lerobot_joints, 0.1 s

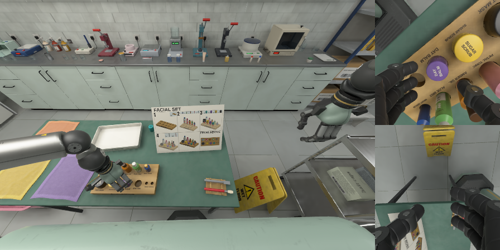R joints -7 123 5 115 -71 28 -57, 410 -468 356, 1 0 -100, -100 -1 -1, 36, tips 0 -28 145, 23 26 146, 0 26 146, -23 26 146. L joints 90 72 -118 132 -66 -18 11, 329 315 105, 0 -3 -100, 70 71 -2, 55, tips 0 37 145, 23 -35 147, 0 -35 146, -23 -36 147. Torso joints 842. Base. Camera 131 -2 744, 64 -2 -77, -2 -100 0
{"right_j1.pos": -7.0, "right_j2.pos": 123.0, "right_j3.pos": 4.5, "right_j4.pos": 115.1, "right_j5.pos": -71.0, "right_j6.pos": 27.6, "right_j7.pos": -56.9, "right_grip.pos": 29, "right_thumb_x.pos": 0.0, "right_thumb_y.pos": -27.6, "right_thumb_z.pos": 144.7, "right_index_x.pos": 23.0, "right_index_y.pos": 26.1, "right_index_z.pos": 146.3, "right_middle_x.pos": 0.0, "right_middle_y.pos": 26.1, "right_middle_z.pos": 146.3, "right_ring_x.pos": -23.0, "right_ring_y.pos": 26.1, "right_ring_z.pos": 146.3, "left_j1.pos": 89.8, "left_j2.pos": 72.0, "left_j3.pos": -118.2, "left_j4.pos": 131.8, "left_j5.pos": -66.2, "left_j6.pos": -17.6, "left_j7.pos": 10.9, "left_grip.pos": 43, "left_thumb_x.pos": 0.0, "left_thumb_y.pos": 37.0, "left_thumb_z.pos": 144.9, "left_index_x.pos": 23.0, "left_index_y.pos": -35.2, "left_index_z.pos": 146.8, "left_middle_x.pos": 0.0, "left_middle_y.pos": -35.4, "left_middle_z.pos": 146.2, "left_ring_x.pos": -23.0, "left_ring_y.pos": -35.6, "left_ring_z.pos": 146.7, "t1.pos": 841.7, "forward.pos": 0.0, "left.pos": 0.0, "turn_left.pos": 0.0}

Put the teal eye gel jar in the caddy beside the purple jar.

{"right_j1.pos": -7.4, "right_j2.pos": 122.9, "right_j3.pos": 4.6, "right_j4.pos": 115.1, "right_j5.pos": -70.8, "right_j6.pos": 27.4, "right_j7.pos": -56.8, "right_grip.pos": 29, "right_thumb_x.pos": 0.0, "right_thumb_y.pos": -27.6, "right_thumb_z.pos": 144.8, "right_index_x.pos": 23.0, "right_index_y.pos": 26.4, "right_index_z.pos": 146.3, "right_middle_x.pos": 0.0, "right_middle_y.pos": 25.5, "right_middle_z.pos": 146.5, "right_ring_x.pos": -23.0, "right_ring_y.pos": 25.5, "right_ring_z.pos": 146.5, "left_j1.pos": 95.3, "left_j2.pos": 71.6, "left_j3.pos": -116.6, "left_j4.pos": 133.5, "left_j5.pos": -71.2, "left_j6.pos": -12.5, "left_j7.pos": 14.4, "left_grip.pos": 46, "left_thumb_x.pos": 0.0, "left_thumb_y.pos": 38.4, "left_thumb_z.pos": 144.9, "left_index_x.pos": 23.0, "left_index_y.pos": -36.6, "left_index_z.pos": 146.8, "left_middle_x.pos": 0.0, "left_middle_y.pos": -36.6, "left_middle_z.pos": 146.3, "left_ring_x.pos": -23.0, "left_ring_y.pos": -36.9, "left_ring_z.pos": 146.8, "t1.pos": 844.1, "forward.pos": 0.1, "left.pos": 0.0, "turn_left.pos": 0.0}
